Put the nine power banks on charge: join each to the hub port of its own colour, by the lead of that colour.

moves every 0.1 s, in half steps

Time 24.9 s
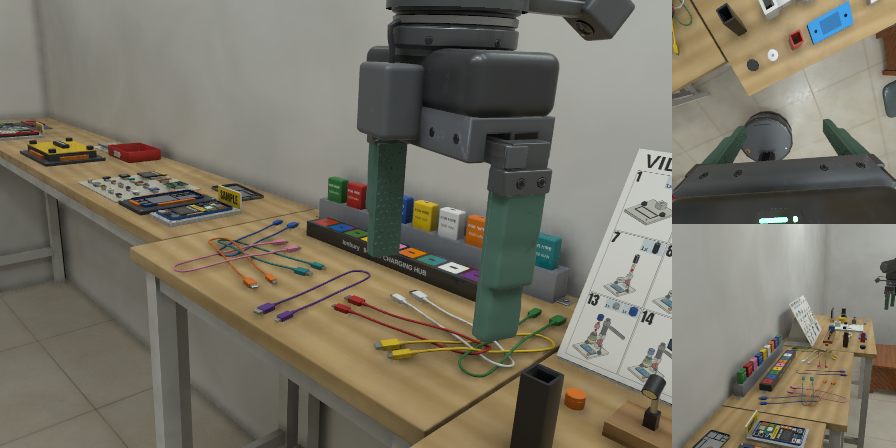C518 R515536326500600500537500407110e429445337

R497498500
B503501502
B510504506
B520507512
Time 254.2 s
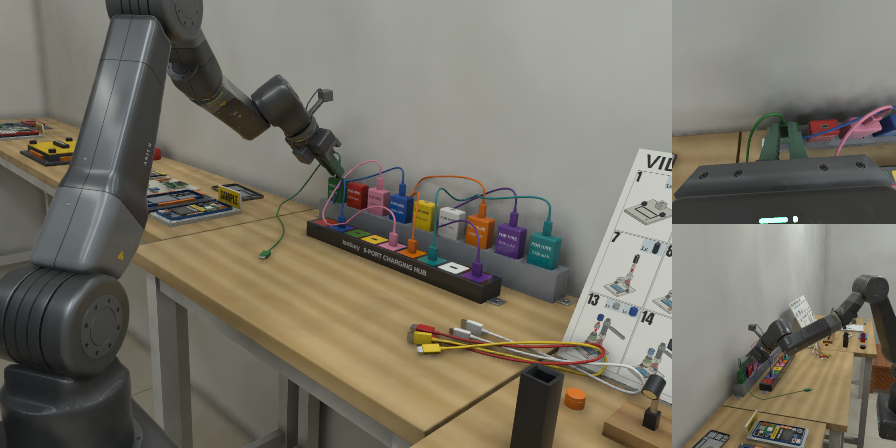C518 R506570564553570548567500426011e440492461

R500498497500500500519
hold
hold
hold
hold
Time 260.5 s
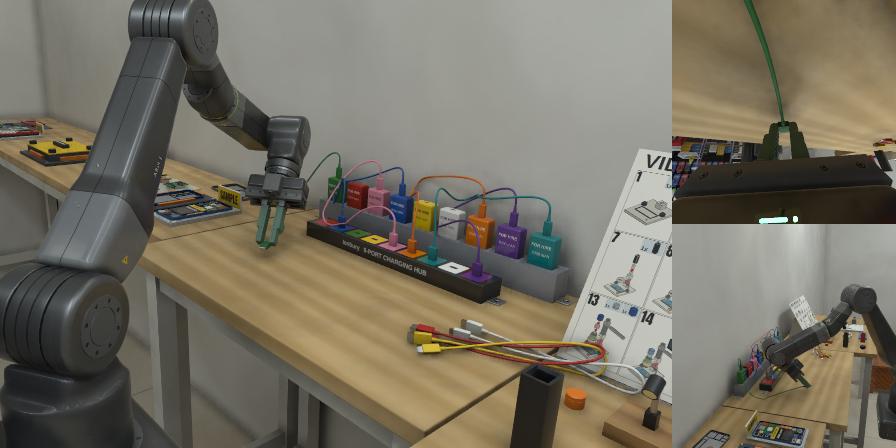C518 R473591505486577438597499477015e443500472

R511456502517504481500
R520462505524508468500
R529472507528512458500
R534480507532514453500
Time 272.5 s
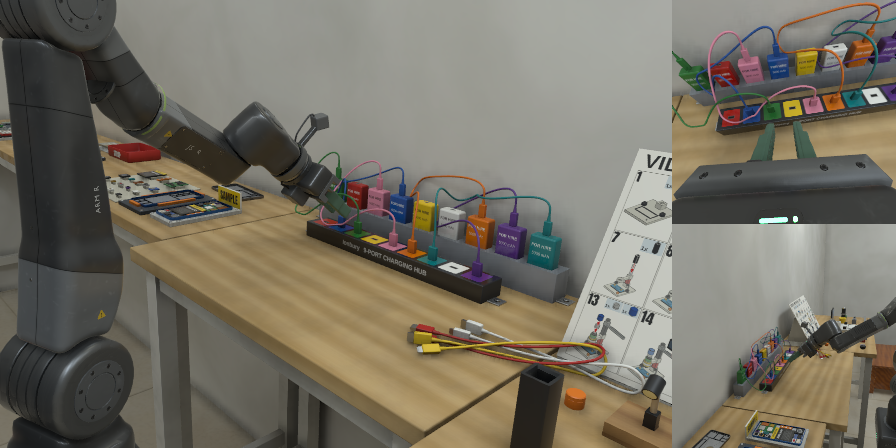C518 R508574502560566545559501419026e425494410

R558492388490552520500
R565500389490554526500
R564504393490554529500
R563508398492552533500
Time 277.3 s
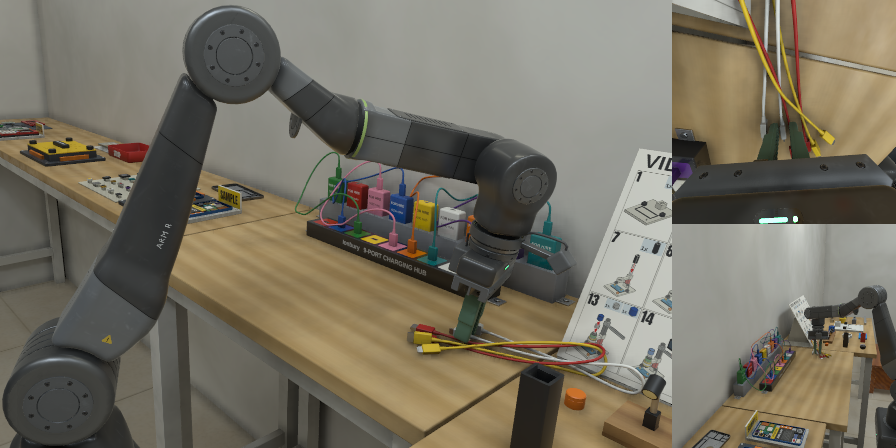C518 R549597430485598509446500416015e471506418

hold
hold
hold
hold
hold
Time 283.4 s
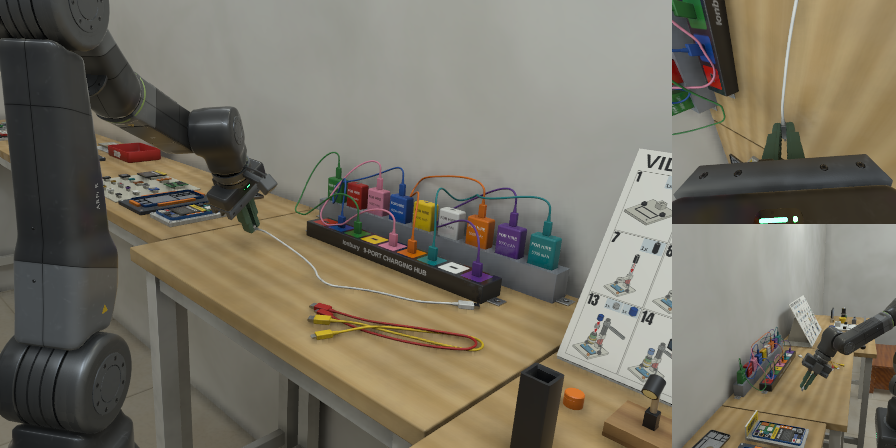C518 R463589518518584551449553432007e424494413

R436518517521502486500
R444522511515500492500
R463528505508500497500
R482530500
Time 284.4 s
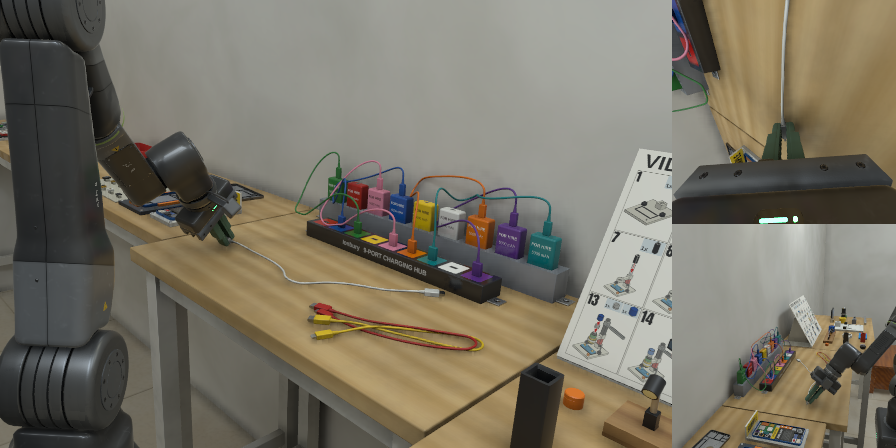C518 R452596520523578559452561438007e423495416

hold
hold
hold
hold
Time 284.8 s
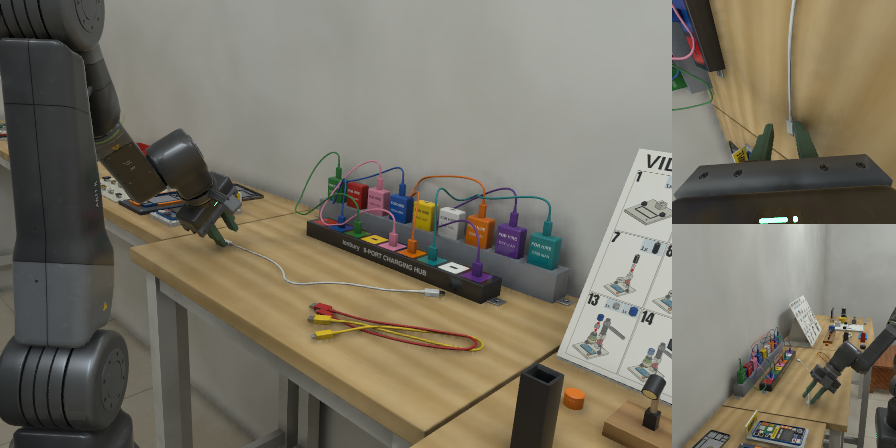C518 R452594521524577560452562438029e423494415

R498510496
R497506492
R495496485
R490482475
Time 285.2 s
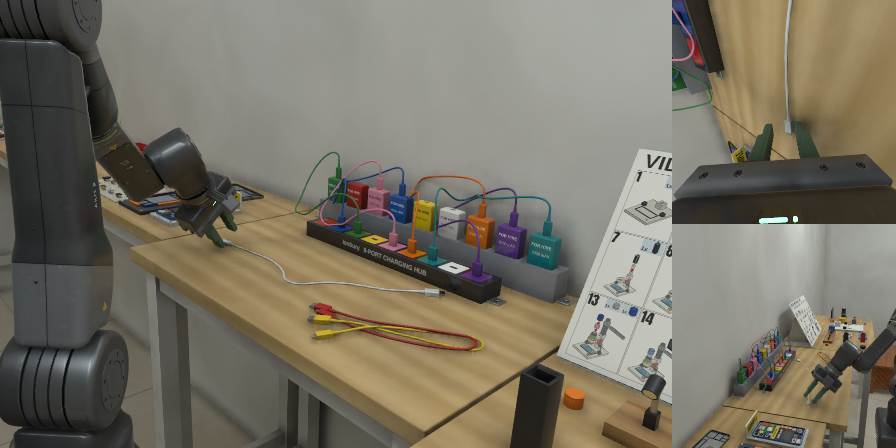C518 R452594519523577559452562438031e423494413

R491468471
R501466469500494494500
R514470470498486485500
R525478472492476474500
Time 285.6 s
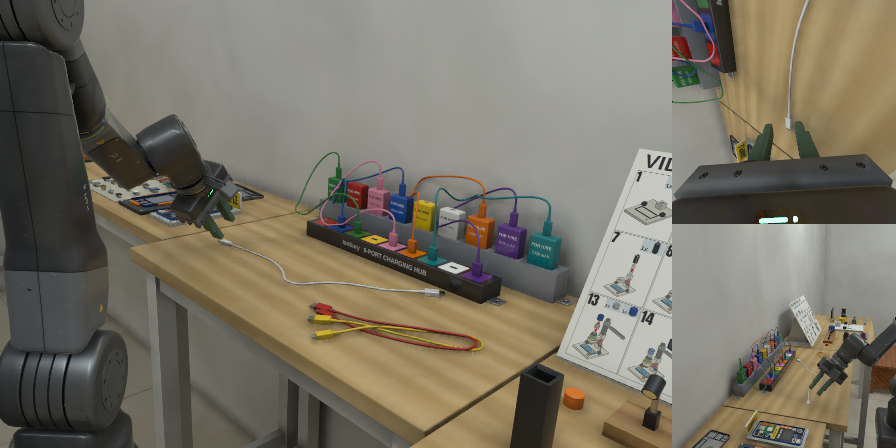C518 R453587512525576560462564434031e423494402

R531486474487468464500
R534490477482464460500
R537492477480464460500
R539492478478464459500
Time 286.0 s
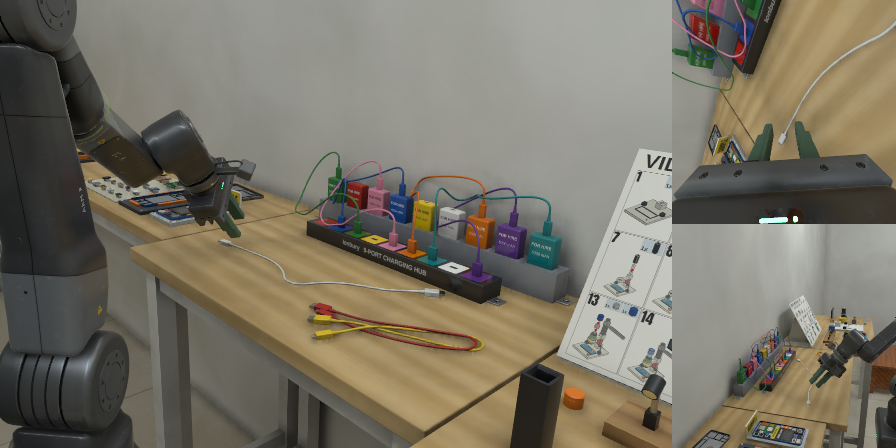C518 R460585507532576557500560420031e422494398

R540494477477464460500
R540494477474464460500
R541494478474464460500
R540496480473464462500
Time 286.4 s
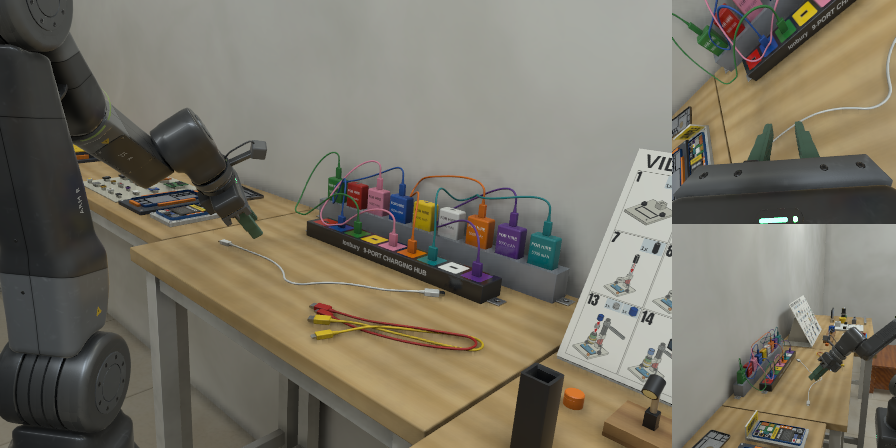C518 R469584502539576552538538416031e421494397

R541496478471466463500
R541496478468466463500
R543496477467466465500
R544498478466466466500
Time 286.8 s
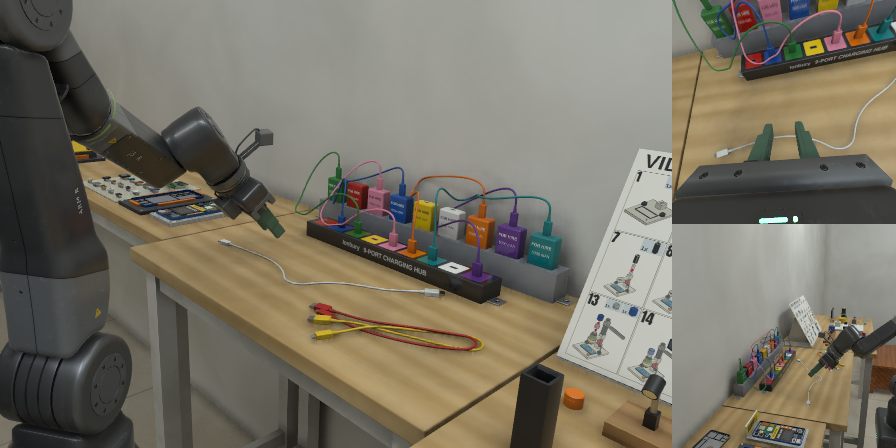C518 R478583498547576546565505424031e421494397

R543498479466466466500
R541498478464466468500
R541498478463466469500
R541498478462466471500
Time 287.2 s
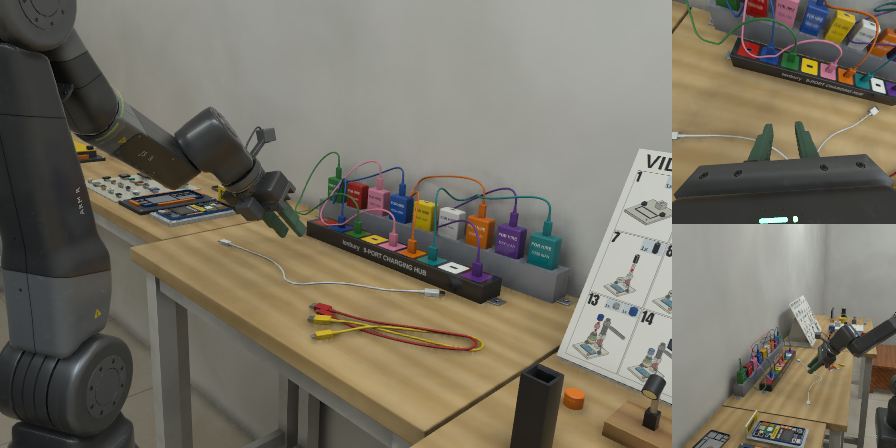C518 R487583493554575538579470447031e421494399

R540498480462468474500
R525498487477480484500
R510500495
R501500499499500499500
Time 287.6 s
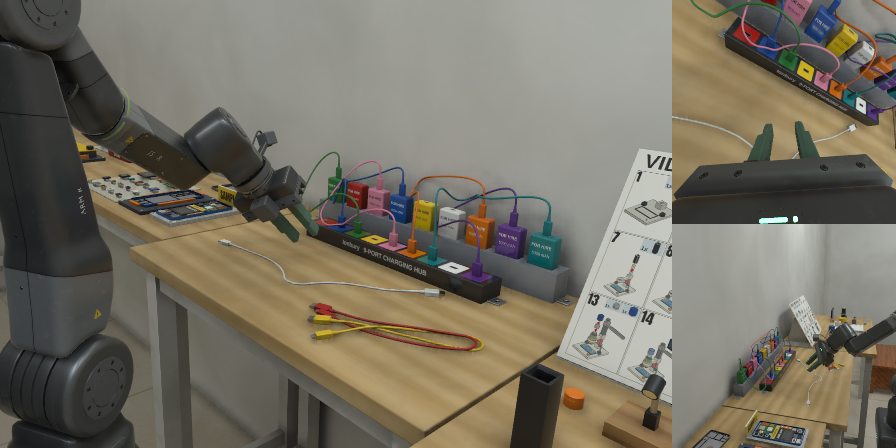C518 R492583491557575534581456462031e421494401

hold
hold
R517500491482486490500
R536500481465472479500
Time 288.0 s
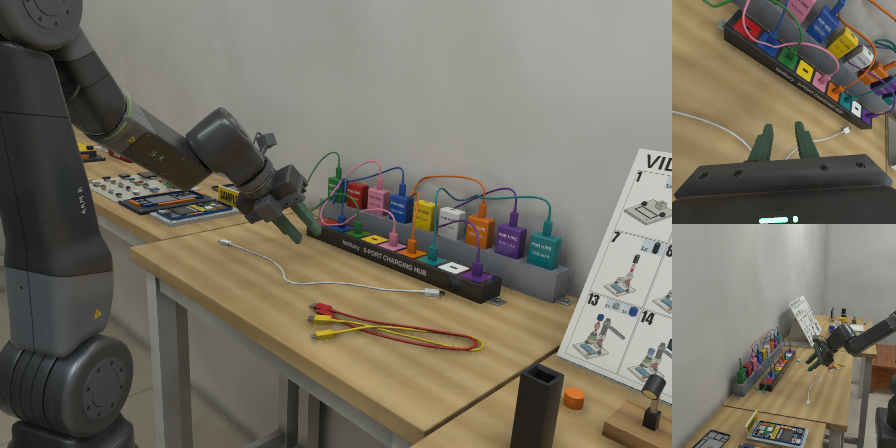C518 R494583489558575531581448473031e421494401

R544500478458468478500
R541498478456468480500
R541500478456466480500
R543500477455466481500
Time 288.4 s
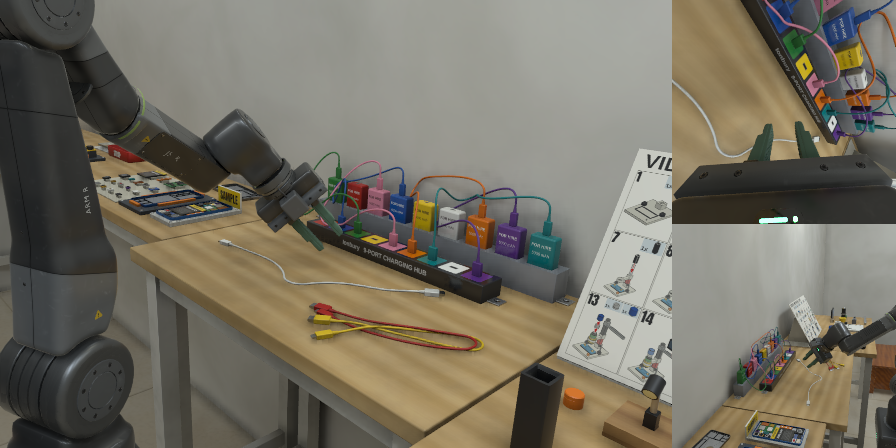C518 R503583485563574522574434512031e423494405

R544500478454468483500
R543500479452468484500
R541502478453468487500
R541502478453468487500
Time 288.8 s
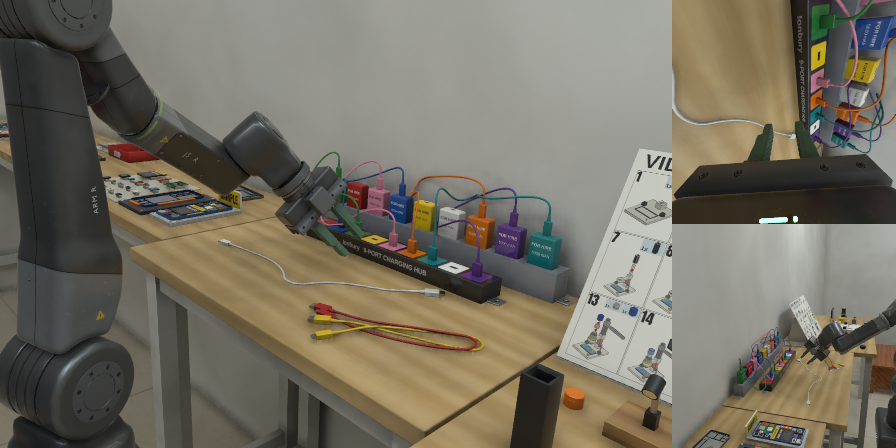C518 R513583480567573512559438552031e425494410

R541502478453468490500
R541504478451468491500
R541504478450468493500
R541504478452468494500
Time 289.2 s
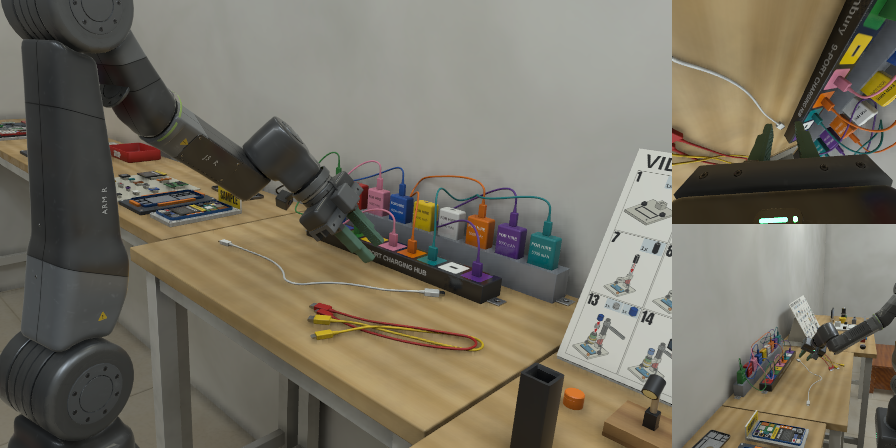C518 R522584476570572502539460583031e429495415

R540506480452468497500
R539508478450470498500
R536508481455472499500
R533512481463478502500
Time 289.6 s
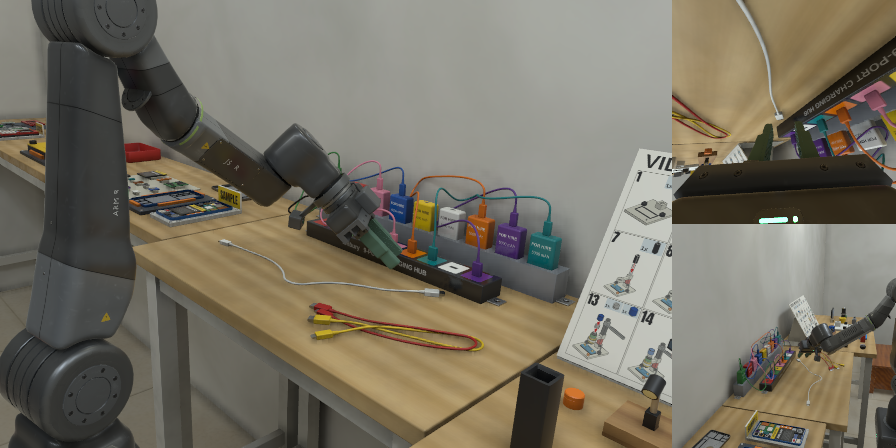C518 R530586471571570493518492598031e434496420

R529518486476490503500
R525522487487500502500
R515516492
R506508497
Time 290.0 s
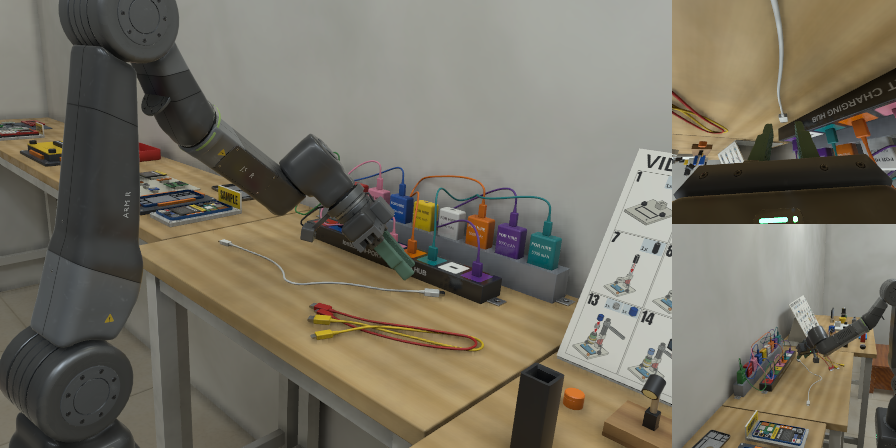C518 R535590469570571488517500599031e439497425

R499504499
R497504500
hold
hold
hold
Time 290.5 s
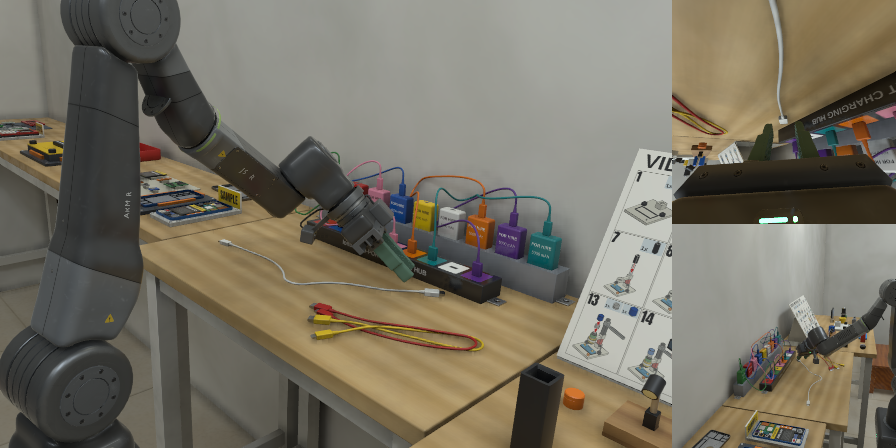C518 R535591469570571488517500599031e440497425

R512504495
R528510493500498500500
R536514492
R534514493500498500500
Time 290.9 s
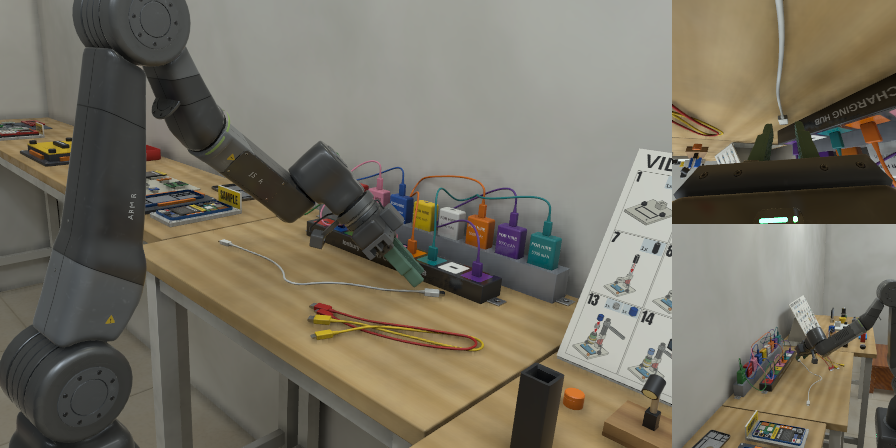C518 R540592468570571488516500599031e443498427

R527514494500498500500
R518512495
R508512497
R501512499
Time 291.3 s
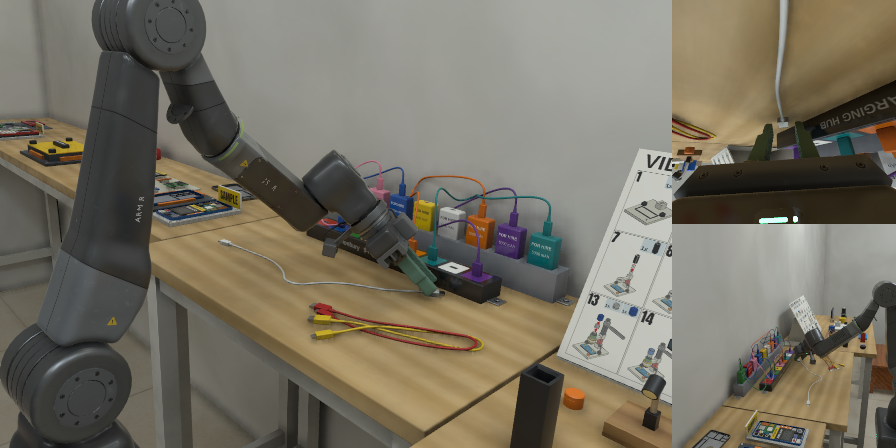C518 R544596467570571489515500599031e447499429

R499510499
R499508499
R499506499
hold
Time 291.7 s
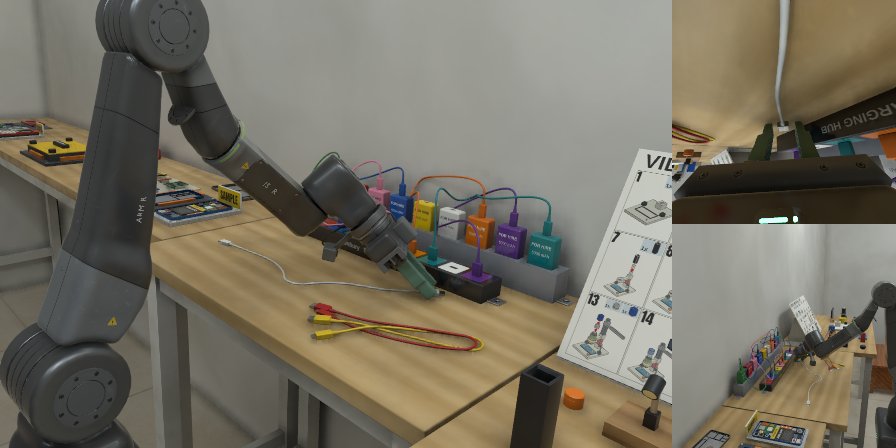C518 R544597467570570489515500599031e447500429

hold
R499504499501498501469
R499502499
R499502499499500501500
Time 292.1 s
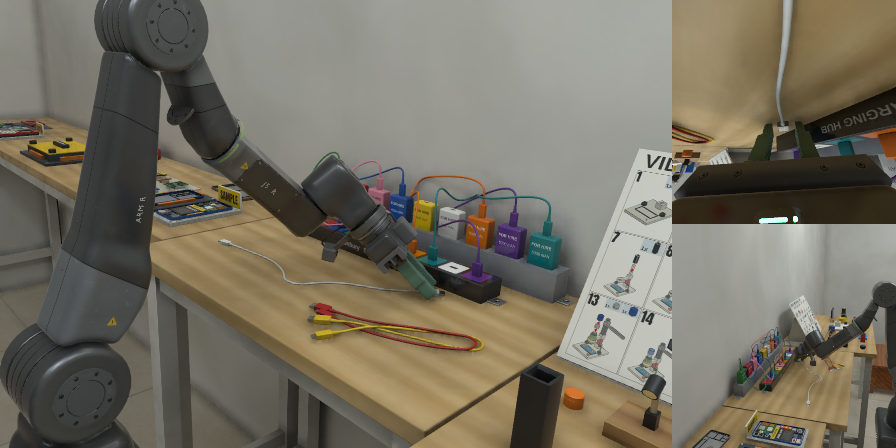C518 R544597467570570490515500599025e447499429

hold
hold
hold
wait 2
R500496500
